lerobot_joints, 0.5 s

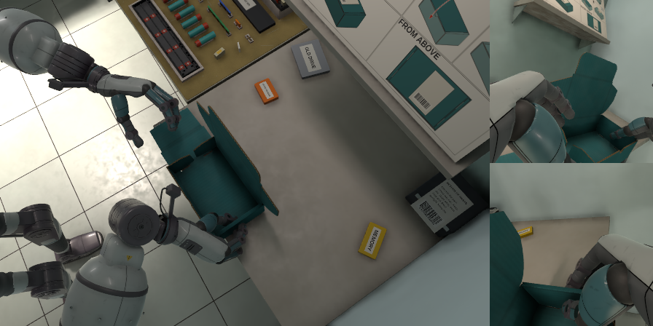R joints 51 40 -44 116 2 -91 137, 732 -221 42, 61 29 -74, 26 -95 -16, 4, tips 21 47 151, 30 70 153, 6 73 153. L joints 44 51 -43 122 34 -20 71, 629 41 126, 13 -84 -53, -95 4 -30, 74, tips 21 -7 154, 30 -103 155, 6 -99 155. Torso joints 465. Base. Camera 753 -397 934, 6 33 -94, 94 -34 -6
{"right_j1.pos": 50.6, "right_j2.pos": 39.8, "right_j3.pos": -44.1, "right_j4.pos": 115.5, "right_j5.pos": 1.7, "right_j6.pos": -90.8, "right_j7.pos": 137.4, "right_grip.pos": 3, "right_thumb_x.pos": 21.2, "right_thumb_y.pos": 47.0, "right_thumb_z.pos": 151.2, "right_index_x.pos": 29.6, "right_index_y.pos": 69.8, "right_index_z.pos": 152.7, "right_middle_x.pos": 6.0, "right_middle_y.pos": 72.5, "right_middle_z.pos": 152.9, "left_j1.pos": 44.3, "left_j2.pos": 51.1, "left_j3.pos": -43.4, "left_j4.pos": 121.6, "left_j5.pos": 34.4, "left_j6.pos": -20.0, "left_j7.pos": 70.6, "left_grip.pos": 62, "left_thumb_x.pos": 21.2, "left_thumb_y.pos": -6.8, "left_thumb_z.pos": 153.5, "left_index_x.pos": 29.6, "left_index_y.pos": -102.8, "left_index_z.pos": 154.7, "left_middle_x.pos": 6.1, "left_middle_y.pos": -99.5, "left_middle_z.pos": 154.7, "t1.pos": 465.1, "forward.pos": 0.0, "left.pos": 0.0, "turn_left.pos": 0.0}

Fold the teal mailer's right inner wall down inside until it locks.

{"right_j1.pos": 50.6, "right_j2.pos": 39.8, "right_j3.pos": -44.0, "right_j4.pos": 115.4, "right_j5.pos": 1.9, "right_j6.pos": -90.7, "right_j7.pos": 137.4, "right_grip.pos": 0, "right_thumb_x.pos": 25.2, "right_thumb_y.pos": 74.0, "right_thumb_z.pos": 140.2, "right_index_x.pos": 28.9, "right_index_y.pos": 53.1, "right_index_z.pos": 145.0, "right_middle_x.pos": 7.0, "right_middle_y.pos": 60.5, "right_middle_z.pos": 146.9, "left_j1.pos": 62.2, "left_j2.pos": 53.4, "left_j3.pos": -59.7, "left_j4.pos": 118.8, "left_j5.pos": 40.6, "left_j6.pos": -16.2, "left_j7.pos": 57.0, "left_grip.pos": 45, "left_thumb_x.pos": 21.2, "left_thumb_y.pos": -16.8, "left_thumb_z.pos": 153.5, "left_index_x.pos": 29.6, "left_index_y.pos": -93.1, "left_index_z.pos": 154.7, "left_middle_x.pos": 6.1, "left_middle_y.pos": -93.2, "left_middle_z.pos": 154.7, "t1.pos": 464.9, "forward.pos": 0.0, "left.pos": -0.1, "turn_left.pos": 0.0}
